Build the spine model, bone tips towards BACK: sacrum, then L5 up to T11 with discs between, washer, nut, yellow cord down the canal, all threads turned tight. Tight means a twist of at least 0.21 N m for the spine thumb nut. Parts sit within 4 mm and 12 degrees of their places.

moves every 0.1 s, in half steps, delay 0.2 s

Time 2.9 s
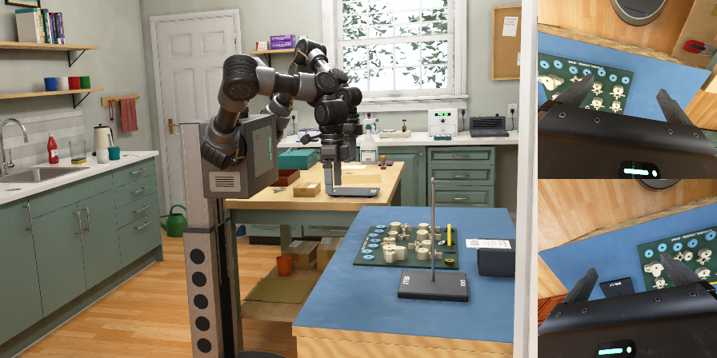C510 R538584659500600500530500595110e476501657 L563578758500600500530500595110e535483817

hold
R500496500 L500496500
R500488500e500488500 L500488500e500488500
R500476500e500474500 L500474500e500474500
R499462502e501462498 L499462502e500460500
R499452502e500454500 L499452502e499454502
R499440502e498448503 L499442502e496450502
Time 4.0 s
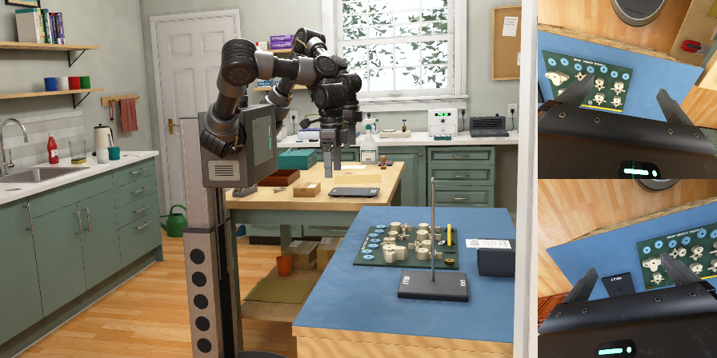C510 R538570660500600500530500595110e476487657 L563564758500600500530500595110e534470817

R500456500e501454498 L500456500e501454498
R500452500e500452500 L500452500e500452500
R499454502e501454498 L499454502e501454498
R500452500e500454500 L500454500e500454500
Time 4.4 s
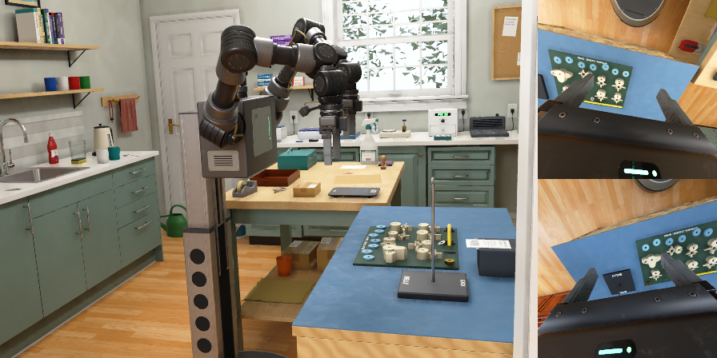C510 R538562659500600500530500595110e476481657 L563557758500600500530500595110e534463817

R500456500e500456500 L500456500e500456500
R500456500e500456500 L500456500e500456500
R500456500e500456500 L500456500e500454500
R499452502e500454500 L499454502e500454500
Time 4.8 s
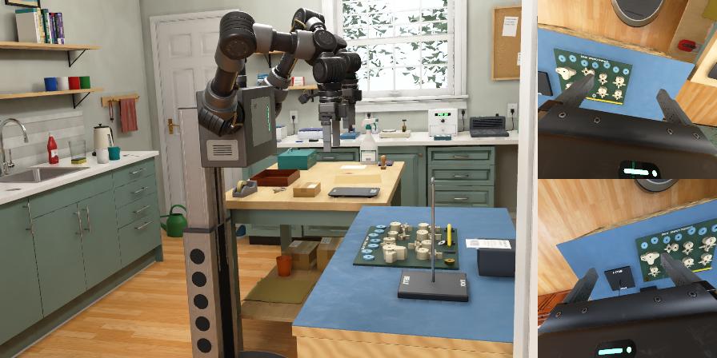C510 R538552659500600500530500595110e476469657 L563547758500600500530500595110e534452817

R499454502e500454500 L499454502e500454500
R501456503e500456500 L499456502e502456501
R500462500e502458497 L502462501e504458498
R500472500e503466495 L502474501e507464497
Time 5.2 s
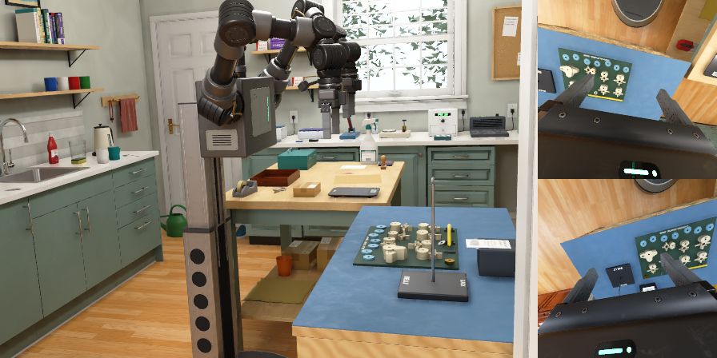C510 R538543660500600500530500595110e476461657 L563538758500600500530500595110e534443817

R500486500 L500486500
hold
R500500500
hold
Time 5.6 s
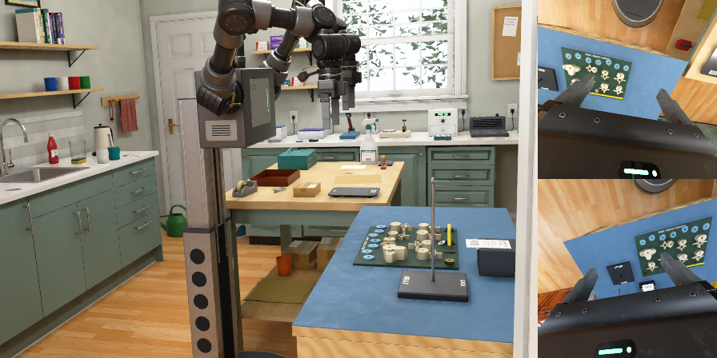C510 R538539660500600500530500595110e476456656 L563533758500600500530500595110e535438817

hold
hold
B500500499
B500500494
B500500486
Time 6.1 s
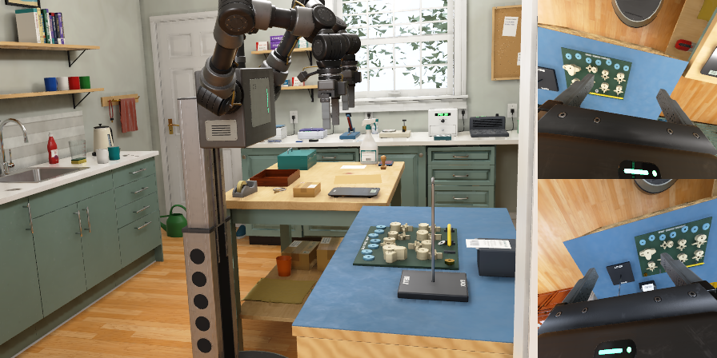C510 R538539659500600500530500595110e476456657 L563533758500600500530500595110e535438817

B500500477
R497500498 B500500469
B500500462
L498500496 B500500455
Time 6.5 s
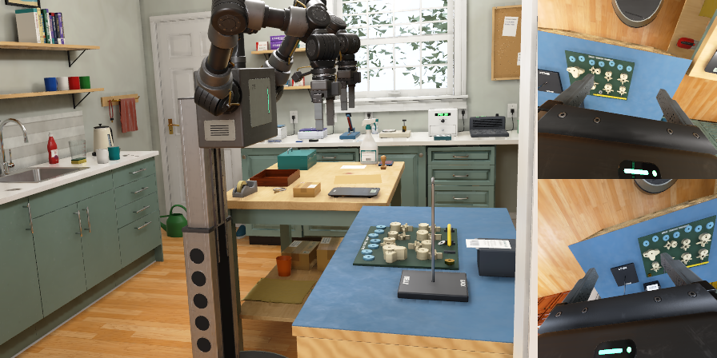C510 R530539655500600500536500593110e468456656 L561533752500600500536500593110e536438812

R498498499 B500500447
R498498499 B500500440
B500500436
R496500500 B500500430
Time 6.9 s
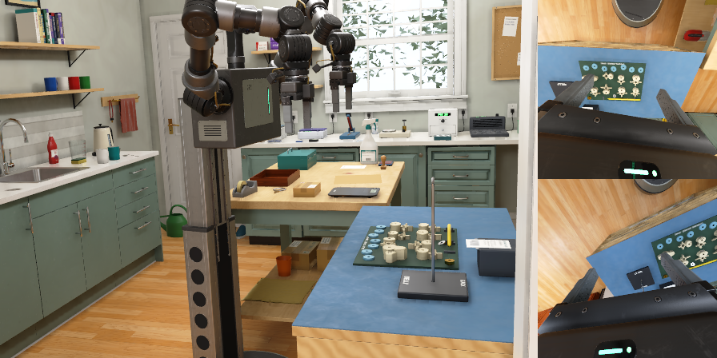C510 R511539646500600500548500588110e453456655 L554534738500600500548500588110e538439803

B500500426
L497498501 B500500422
B500500420
B500500417
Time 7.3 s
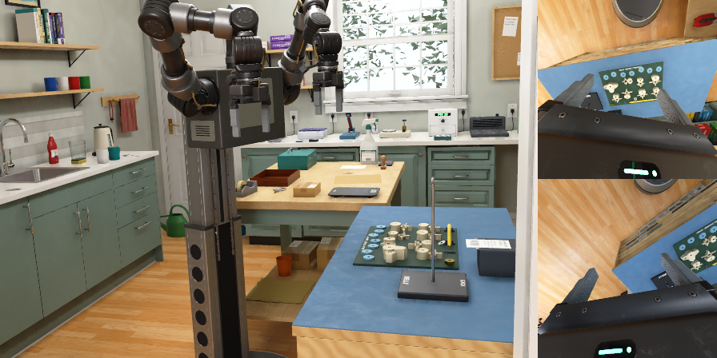C510 R473539637500600500567500574110e416456660 L538533715500600500567500574110e537439781

B500500417
B500500417
B500500416
B500500417
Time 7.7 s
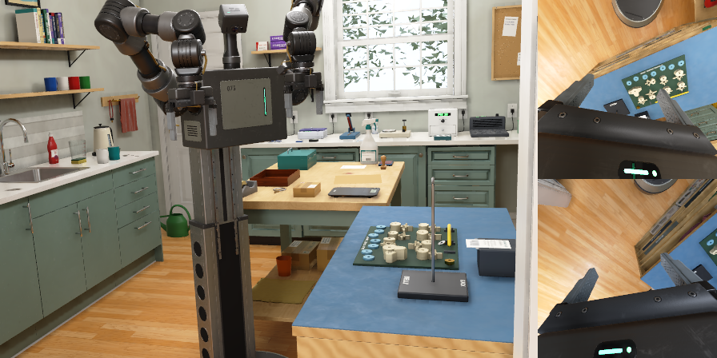C510 R434539637500600500584500555110e384456674 L516533697500600500584500555110e531439761

B500500420
B500500422
B500500427
B500500430
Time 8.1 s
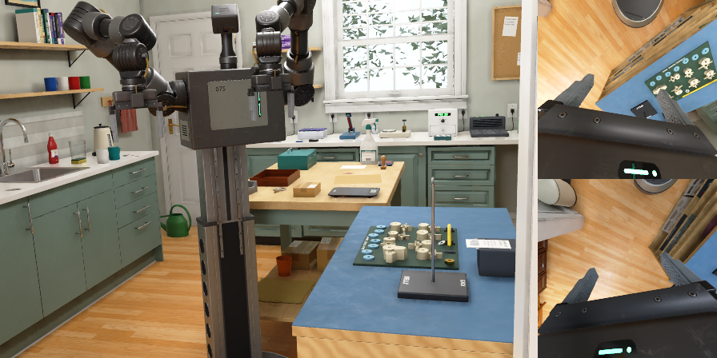C510 R397539647500600500594500533110e357456694 L491533685500600500594500533110e521439743

B500500436
B500500440
B500500448
B500500454
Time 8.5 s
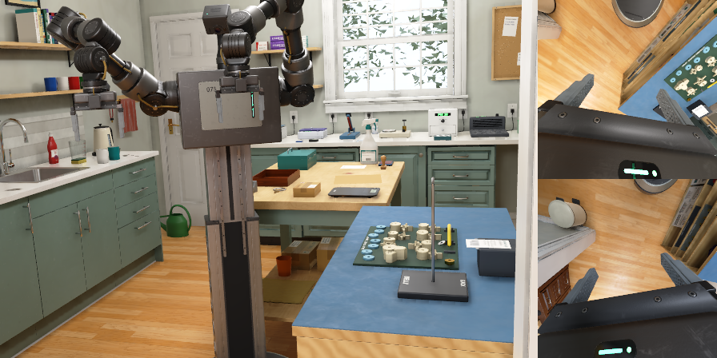C510 R369539661500600500599500514110e340456715 L469533681500600500599500514110e510439731

R504498500 B500500462
L504500500 B500500469
B500500478
R504500498 B500500486
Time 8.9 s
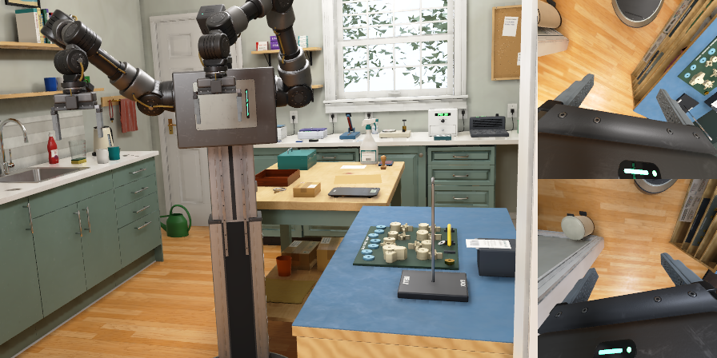C510 R354539672500600500600500502110e331456730 L455533680500600500600500502110e502439725

R504500498 B500500494
L503500499 B505500499
B514500500
B525500500
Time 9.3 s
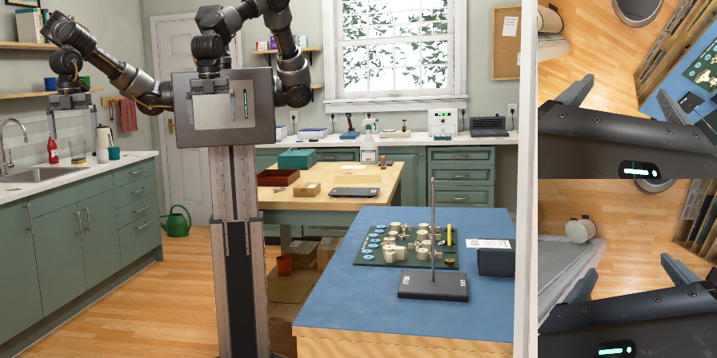C510 R351539675500600500600500500110e330456733 L452533680500600500600500500110e500438724

B535500499
B544500499
L500504488 B552500499
B558500499
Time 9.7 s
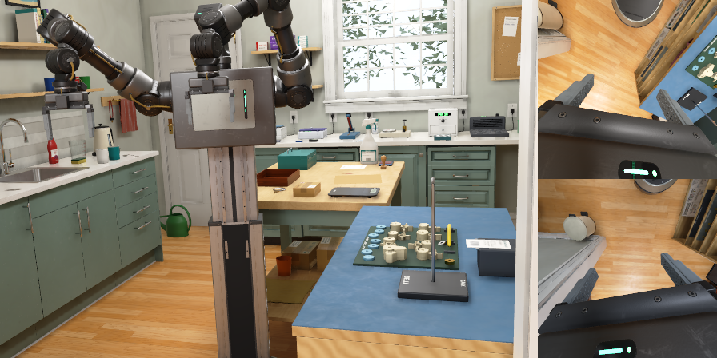C510 R351538661500600500600500499110e330456718 L452533666500600500600500499110e500438709

B563500499
B566500499
B568500499
B567500498
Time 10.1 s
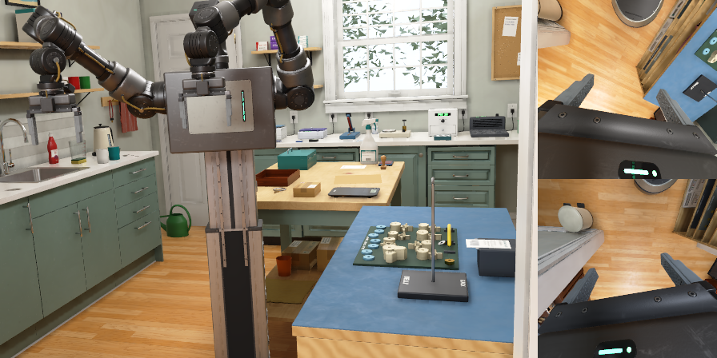C510 R350539634500600500600500499110e329456692 L452533639500600500600500499110e500438683

B564500498
B560500499
B554500499
B546500499
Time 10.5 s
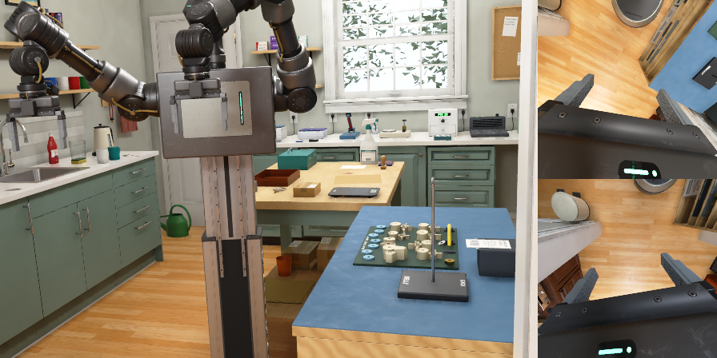C510 R349539606500600500600500499110e329456665 L451534610500600500600500499110e499438655

B537500499
B528500500
B517500500
hold
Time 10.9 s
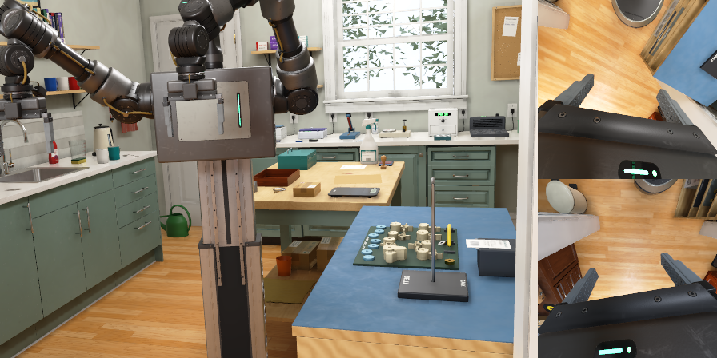C510 R349539589500600500600500499110e328456649 L451534594500600500600500499110e499438638

B501500507
B500500518
B501500531
R506500494 L508502495 B502500541
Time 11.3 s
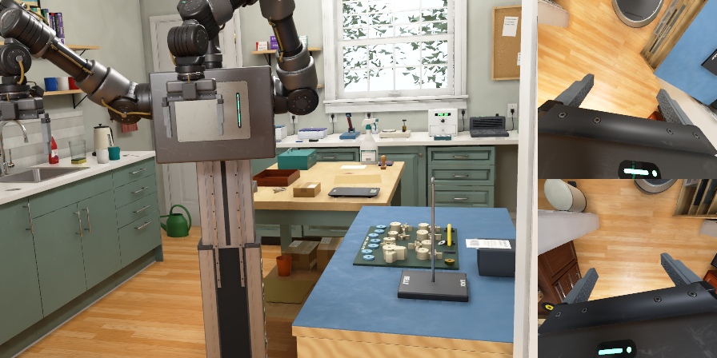C510 R351539587500600500600500501110e330456644 L452533593500600500600500501110e500438637

R509502489 B503500552
B503500561
B503500568
B503500572
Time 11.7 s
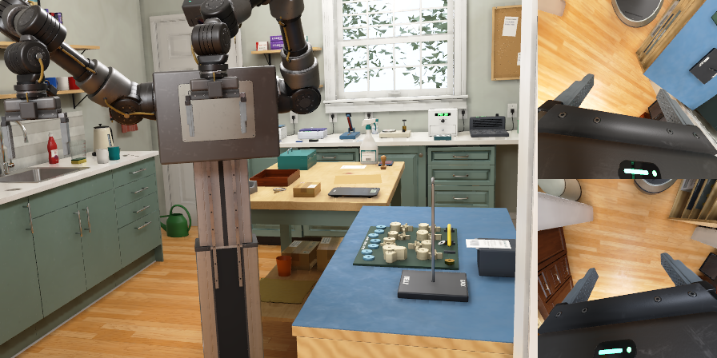C510 R371539571500600500599500515110e341456625 L470534592500600500599500515110e510438644

R501496506 L500496507 B504500577
L502498504 B504500578
B504500579
B504500577
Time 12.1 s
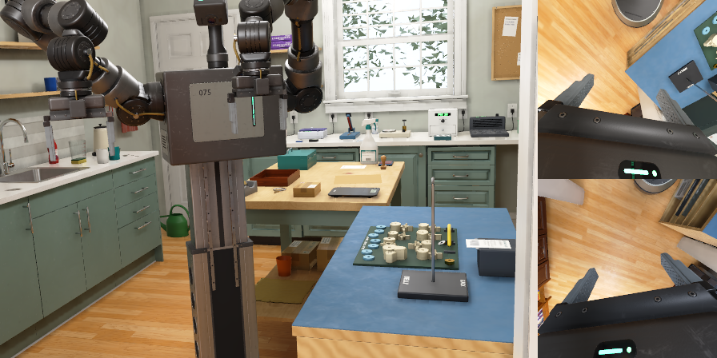C510 R403539555500600500593500537110e362456600 L495533598500600500593500537110e523438657

B504500574
B503500567
L498498503 B503500559
R495498504 B503500552
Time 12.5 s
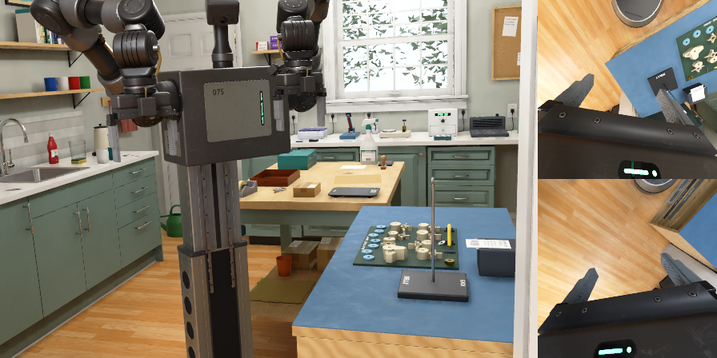C510 R439539545500600500583500556110e388456582 L519534607500600500583500556110e533438671

B502500542
R497502498 L497500498 B501500530
B501500518
R494500499
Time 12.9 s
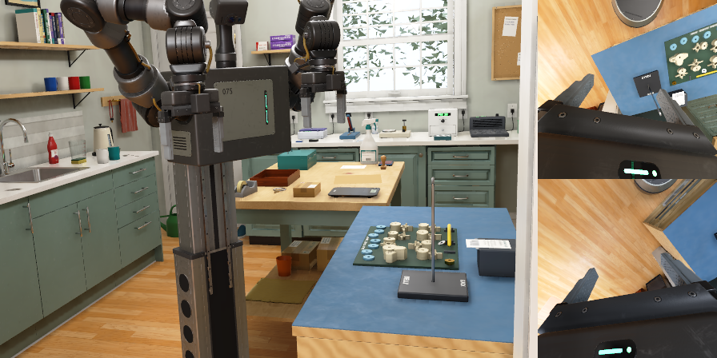C510 R458539544500600500575500566110e402456574 L530533616500600500575500566110e536438679

R493498500 L496498500
hold
hold
hold
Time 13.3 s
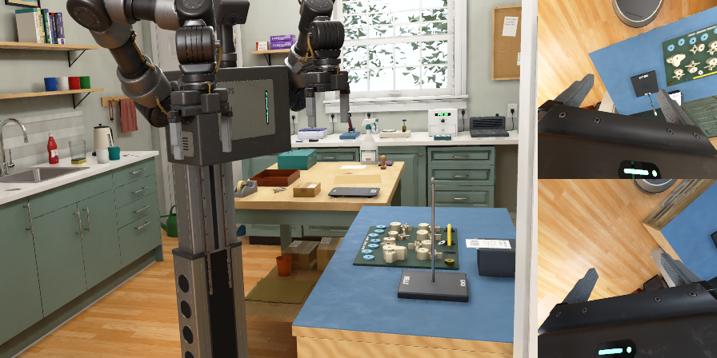C510 R461539544500600500574500568110e406456572 L532533617500600500574500568110e537438682

hold
L510514506502490504472
L520532513506480506500
L536558525508464510500
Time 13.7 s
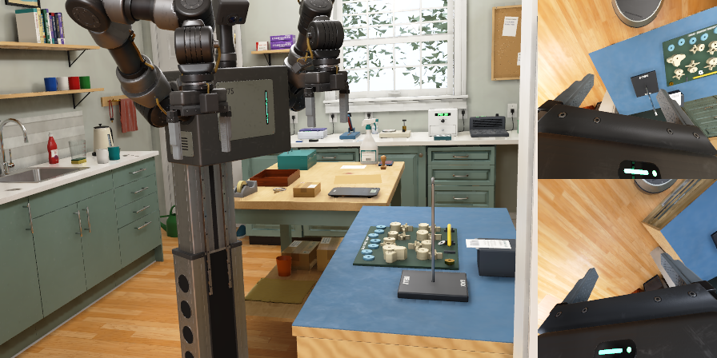C510 R461539544500600500574500567110e406456572 L532534617500600500573500569110e537439682

L551578532509450515500e598548490
L562594541511438521500e638572498
L566602546511434524500e664600513
L567604551509432524500e666614532
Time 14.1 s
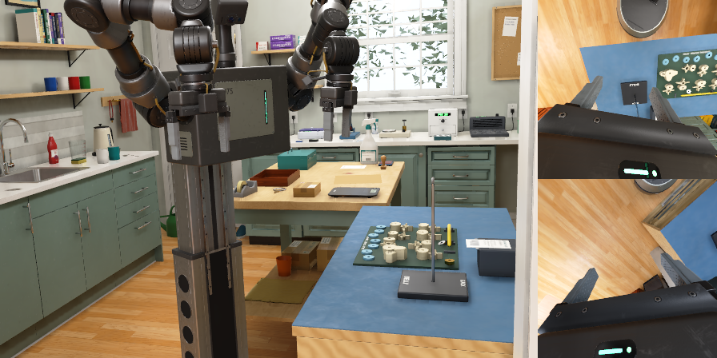C510 R460539544500600500574500567110e405456572 L540548622489599505548501588082e555448680

L565604555507430526500e662626554
L561602557503430525500e646622576
L557602556500432526500e631630593
L556602558497434524500e611626609
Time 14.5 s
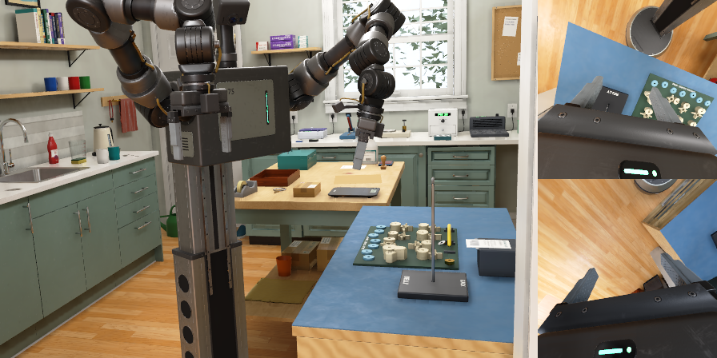C510 R461539544500600500574500567110e406456572 L552565631472596502509500600082e579465685

L555602560495434523500
L554600562491436522500
L553600563489436521500e557622646
L552598568486436519500e538626655
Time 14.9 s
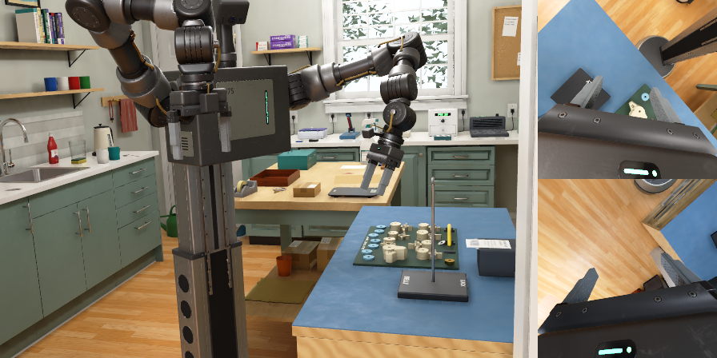C510 R461539544500600500574500567110e405456572 L564588643459589482460500592082e605494710

L551596569484436518500e517608652
L550598571483436516500e499598645
L547596572482438514500
L544590570481442512500e472588633
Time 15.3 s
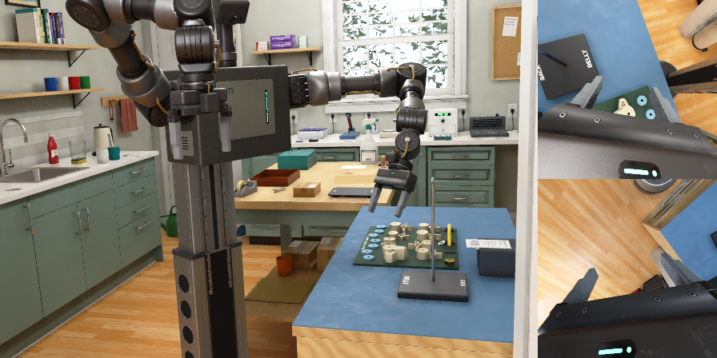C510 R461539544500600500574500567110e406456572 L575607657461581456425500566082e610516739

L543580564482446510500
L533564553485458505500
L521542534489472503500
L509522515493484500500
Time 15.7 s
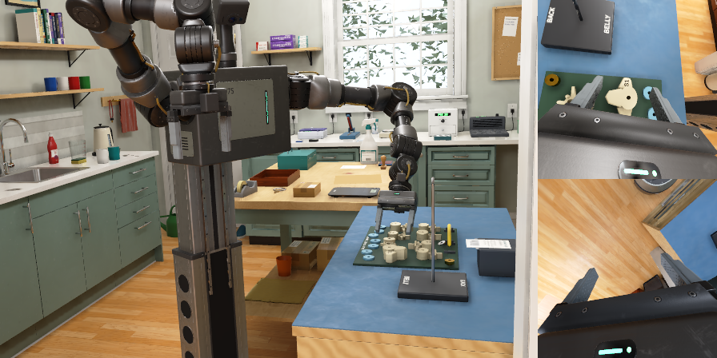C510 R461538544500600500574500567110e406456572 L583623669475573436407500536082e605530761

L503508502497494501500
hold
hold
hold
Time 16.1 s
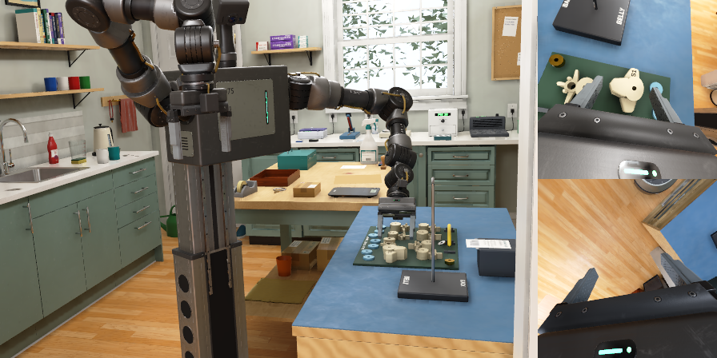C510 R461539544500600500574500567110e406456572 L584626671479571432404500529082e604533763

L499502502
L502516501500498500500
L504532500500496500500
L506546499
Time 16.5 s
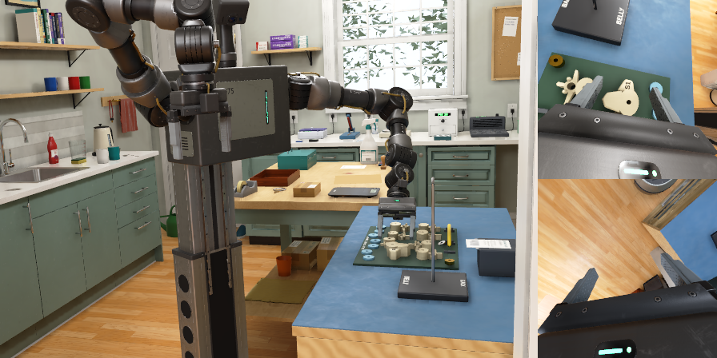C510 R461539544500600500574500567110e406456572 L584626671479571432404500529082e604533763

L502548497
L500540496
L501528498
L500514500
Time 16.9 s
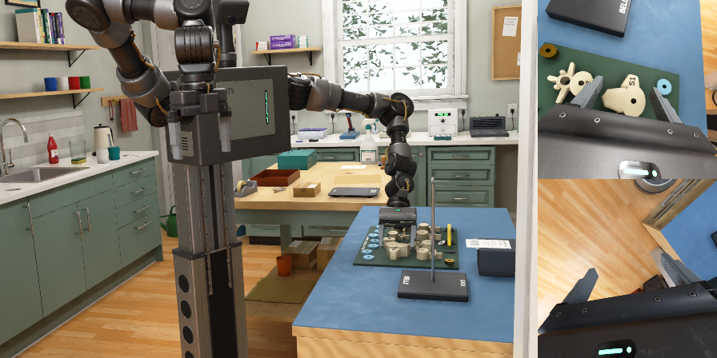C510 R461539544500600500574500567110e406456572 L585635671480571432404500528082e604537760

hold
hold
L500486500
L500472500
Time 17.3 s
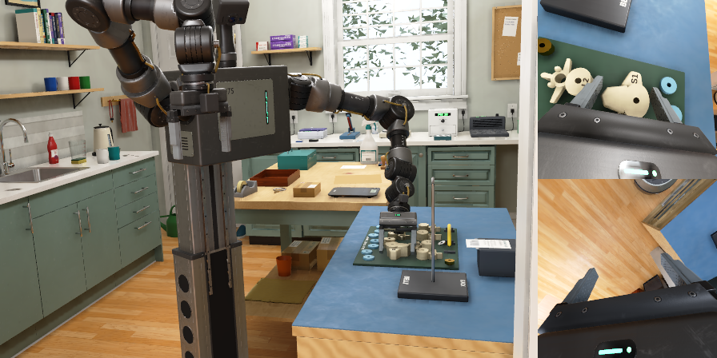C510 R461539544500600500574500567110e406456572 L585637671480571432404500528082e604540758

L501458506
L501454510
L503458514
L503468514
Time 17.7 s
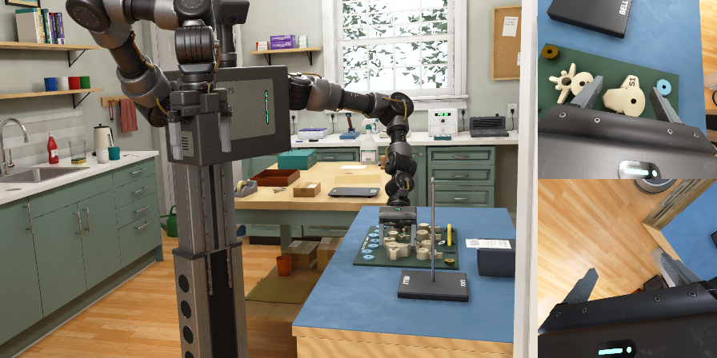C510 R461539544500600500574500567110e406456572 L585631672481571432404500528082e604535762

L504482509
hold
hold
hold
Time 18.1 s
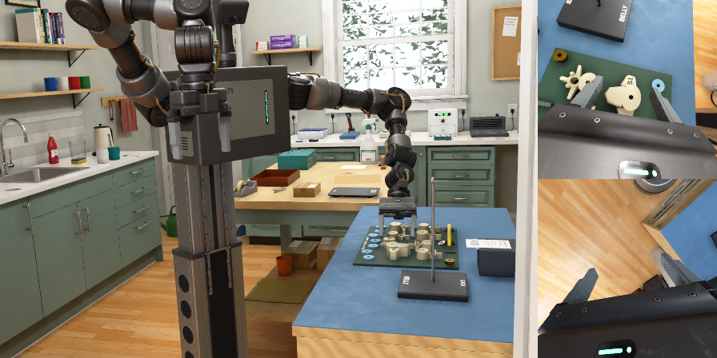C510 R461539544500600500574500567110e406456572 L585626673481571432404500528082e603533766

L505514508500496500496
L509530512500494500500
L508544510500494500500e502518485
L504546500
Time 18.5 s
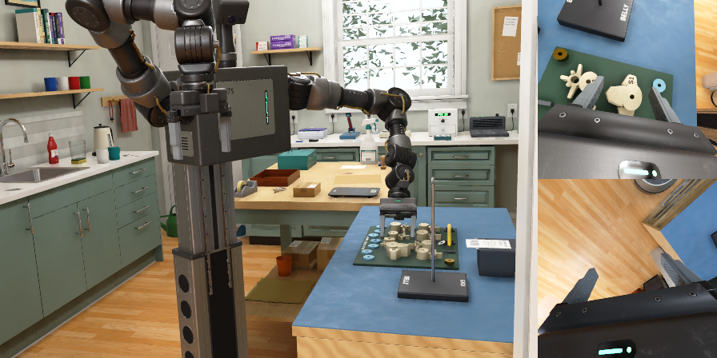C510 R461539544500600500574500567110e406456572 L586629674482571432403500526078e603534766

L502540497
L499530497
hold
L499506502
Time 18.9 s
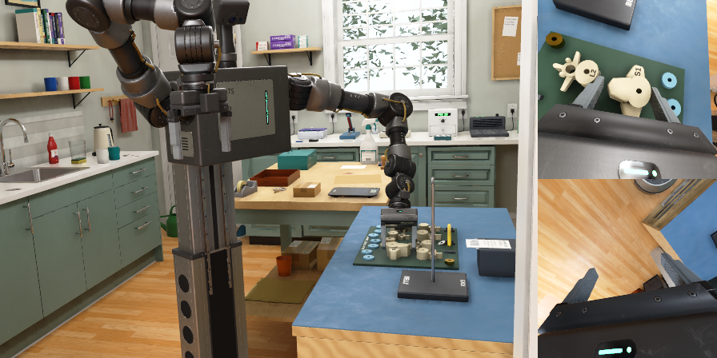C510 R461539544500600500574500567110e406456573 L587637674483571431403500525078e603538762

hold
hold
hold
L500500500500500500460
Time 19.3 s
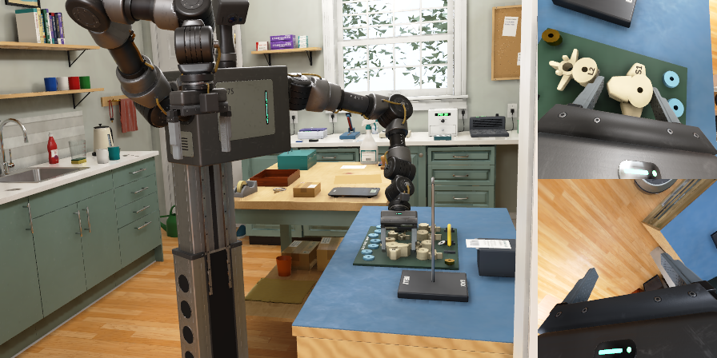C510 R461539544500600500574500567110e406456573 L587637674483571431403500525078e603539761

L500498500500500500460
L500498500500500500460
L500498500500500500490
L498488499500500500490
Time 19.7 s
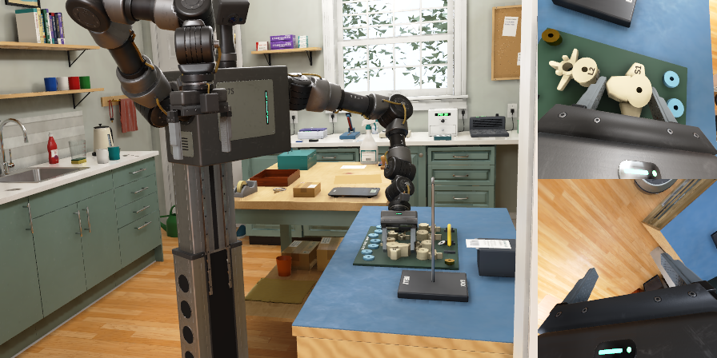C510 R461539544500600500574500567110e406456572 L587637674483571431403500525071e603538761

L499468497500500500490
L501440484
L502412463
L502396440500502500500
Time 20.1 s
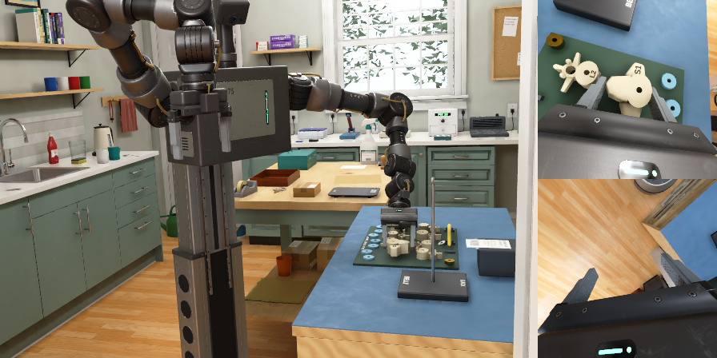C510 R461539544500600500574500567110e406456572 L587632673483571431403500524070e603535763

L502392421
L502394409500504500500e521456454
L501396407e523454441
L504394411e520450437
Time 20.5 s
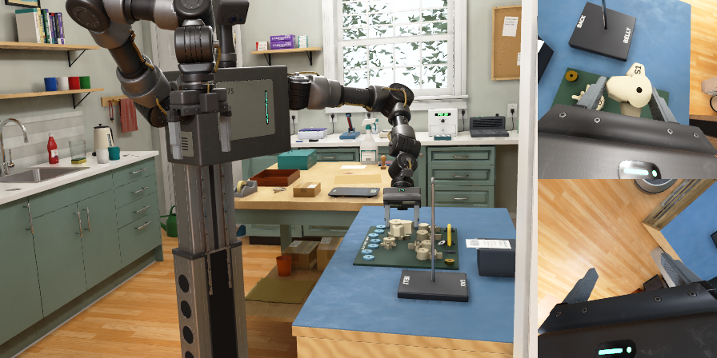C510 R461539544500600500574500567110e406456573 L587612660482571432403500526070e606527759

L502394414500502500500
L502388417
L502388421500504500500
L502382426
